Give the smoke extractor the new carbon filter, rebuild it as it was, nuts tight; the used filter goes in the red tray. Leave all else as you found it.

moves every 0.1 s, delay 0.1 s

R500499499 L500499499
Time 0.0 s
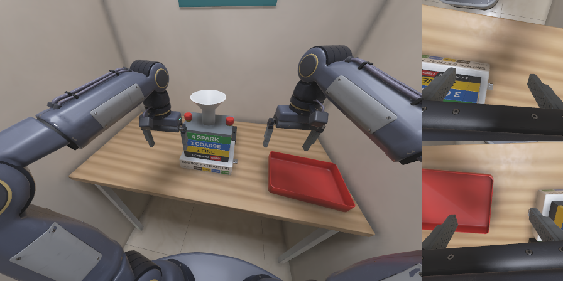C540 R555576333500600500401500512110e575538261 L460584342500600500401500512110e426538272

R500498499 L500498499
R500495499e500495500 L500495499e500495500
R500490499e500490500 L500490499e500490500
R500485499e500485500 L500485499e500485500
R500481499e500481500 L500481499e500481500
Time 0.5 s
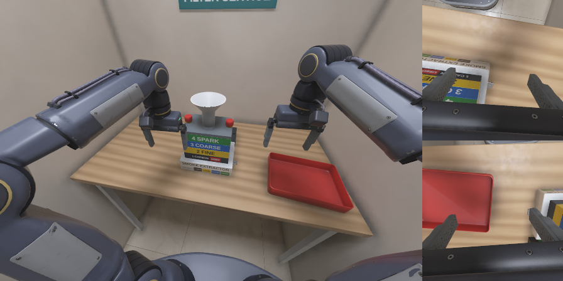C540 R555575333500600500401500512110e575538261 L460584342500600500401500512110e426538272

R500477499e500479501 L500477499e500479501
R500473499e499479502 L500474499e501479501
R500475499e499480501 L500475499e501480501
R500479499e500480500 L500478499e500480501
R500480499e500480500 L500479499e500479500
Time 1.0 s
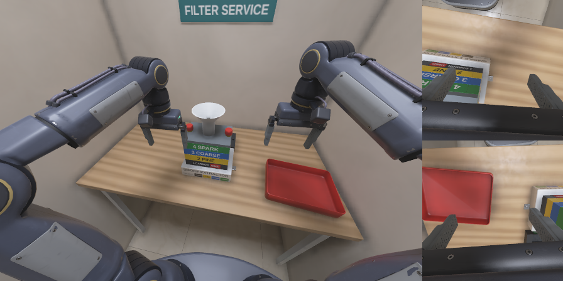C540 R555574333500600500401500512110e575538261 L460582342500600500401500512110e426538273

R500479499e500480500 L500479499e500479500
R500478499e500480501 L500479499e500480500
R500479499e500480500 L500480499e500480500
R500481499e500480500 L500481499e500480500
R499480499e500480500 L500479499e500480500
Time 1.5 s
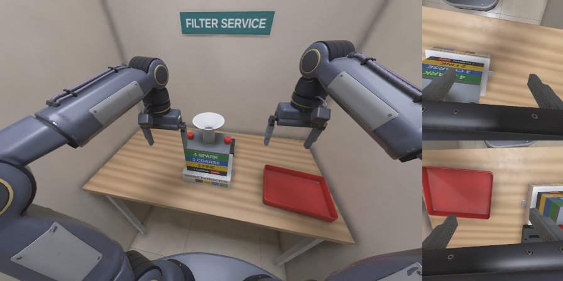C540 R555574333500600500401500512110e575538261 L460582342500600500401500512110e427538273

R499480499e500480500 L500480499e500480500
R500479499e500480500 L500479499e500480500
R500480499e500480500 L500480499e500480500
R500479499e500480500 L500479499e500480500
R500480499e500480500 L500480499e500480500
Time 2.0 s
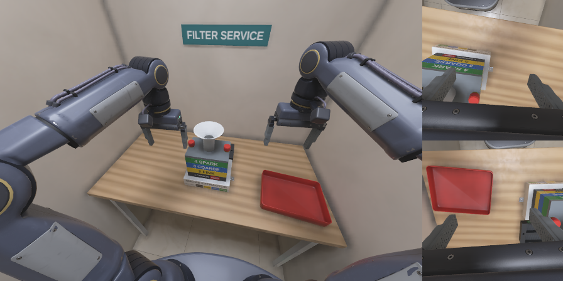C540 R555574333500600500401500512110e575538261 L460582342500600500401500512110e427538272

R500479499e500480500 L500479499e500480500
R500480498e500480500 L500480499e500480500
R500479498e500480500 L500479499e500480500
R500479499e500480500 L500479499e500480500
R500480499e500480500 L500480499e500480500
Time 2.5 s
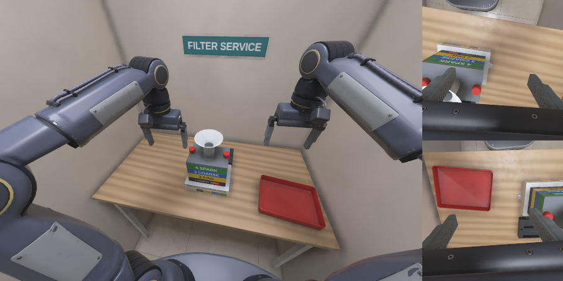C540 R555574333500600500401500512110e575538261 L460582342500600500401500512110e427538273

R500481499e500480500 L500481499e500480500
R500479499e500480500 L500479498e500480500
R500480499e500480500 L500480498e499480500
R500484499e501480499 L499484499e499480500
R500489499e501483499 L499489499e500483500
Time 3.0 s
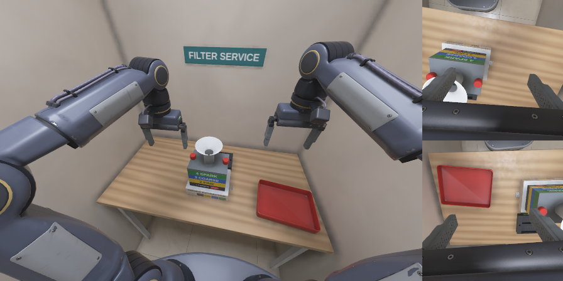C540 R555575333500600500401500512110e575538261 L460583342500600500401500512110e426538272

R500493499e501491499 L500493499e500491500
hold
hold
R497499491500497500460 L505498494500503500460
R495500484500493500460 L511498490500508500460
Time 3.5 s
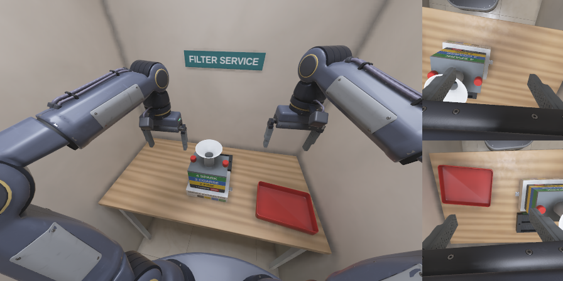C540 R555576332500600500401500510110e576538259 L461584341500600500401500513110e426538272

R495503483500488500460 L513499488500513500460
R496507486500484500500 L512501489500516500500
R497511489500482500500 L510504491500518500460
R497513490500481500460 L510505491500519500460
R497514491500481500460 L510507490500519500470
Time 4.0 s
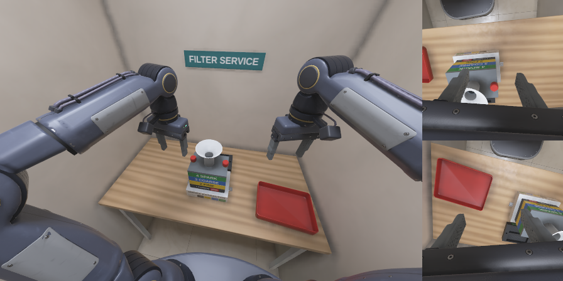C540 R553581326500600500402500481070e577538253 L467586336500600500409500542064e426538271

R498514492500482500470 L509508491500518500500
R498515494500482500500 L508510492500518500500
R499516495500481500500 L507511493500519499500
R499515496500482500500 L505511495500518499500
R499515496500481500500 L504512495500518500500
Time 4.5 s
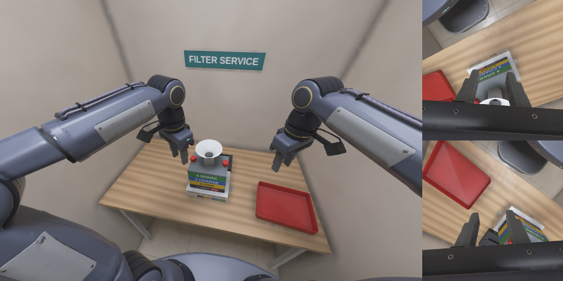C540 R552590323500600500414500448040e578538250 L471592333500600500430500571040e425538270

R499515497500481500500 L504513495500518500500
R499516497501482500500 L503514496501519500500
R500516497501482500500 L502514496501519500500
R500516497500482500500 L502513497500518500500
R500515498500483500500 L502513498500517500500
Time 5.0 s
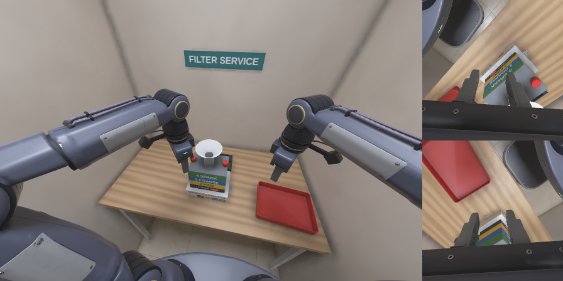C540 R552599322500600500437500422040e579538249 L473599331500600500458500591040e425538270

R499514499500485500500 L501513498500515500500
R500512499500489500500 L500511498500510500500
R500511498500493500500 L499509499500506500500
R500506498 L500505499
hold
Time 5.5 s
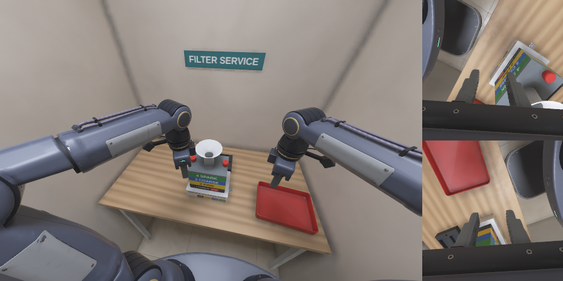C540 R552605322500600500453500412040e579538249 L473605331500600500474500597040e425538270

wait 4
R499499498 L499499498
hold
hold
L500499498
hold
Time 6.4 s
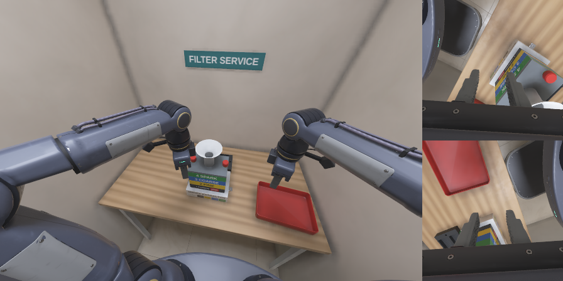C540 R552605322500600500452500412040e579538249 L473605331500600500474500597040e425538270

B501501500
L500499499 B505507498
B514517494
B523529490
B530538487
B534542486
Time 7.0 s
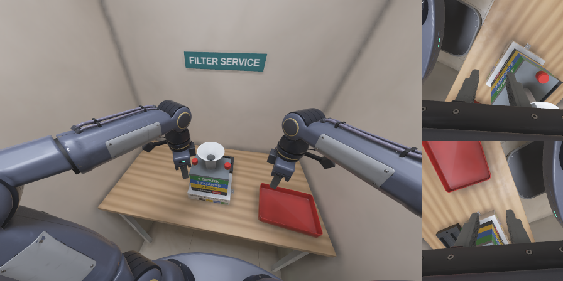C540 R551605322500600500452500412040e576538251 L473605331500600500474500597040e422538273

B534542486
B531538487
B525530489
B515519493
hold
